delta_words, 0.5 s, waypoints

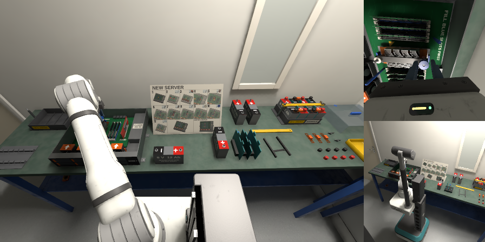R -501 660 670, 0 100 0, -17 0 98, 32. Base. Head -90 46. Camera 737, 0 72 70, 100 0 0

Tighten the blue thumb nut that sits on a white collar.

R right 0 ccw 70 tipleft 1 B500500500
